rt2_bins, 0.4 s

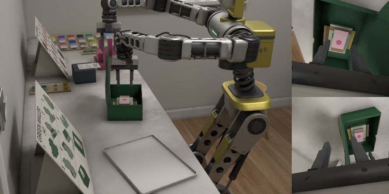R 561 -178 239, 4 26 -96, -100 5 -3, 44. L 495 18 144, 0 -4 -100, 100 -5 0, 44. Base. Camera 553 1552 792, -9 -90 -42, -100 9 1

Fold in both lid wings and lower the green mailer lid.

0 128 128 128 128 128 128 152 128 184 174 110 129 128 153 128 128 128
